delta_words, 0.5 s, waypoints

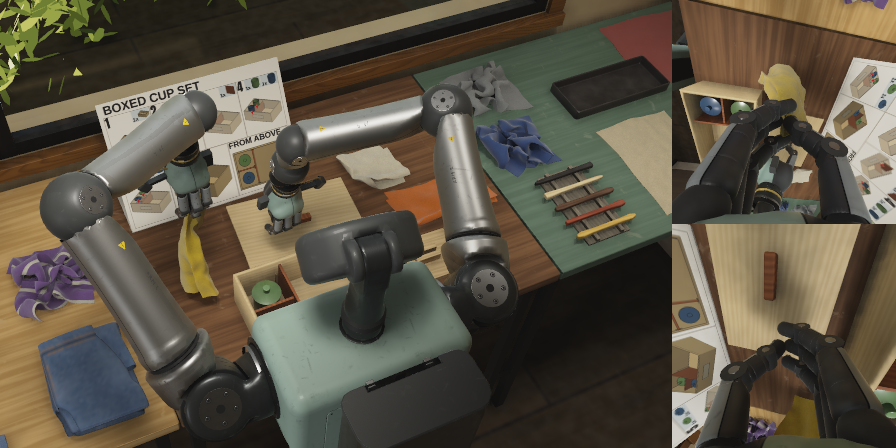R -49 1458 1166, -11 98 18, 51 21 -83, 0, tips 0 -7 145, 23 2 146, 0 8 148, -23 2 146. L -211 1282 1052, 1 100 1, -51 0 86, 0, tips 0 8 146, 23 4 144, 0 -9 149, -23 4 145. Base. Camera 1554, 4 78 62, 100 -5 0

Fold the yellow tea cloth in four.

Rt500503499i500500500m500497499r500500500 L away 2 cw 6 open 1t500490495i500500501m500511496r500500500 B500500500
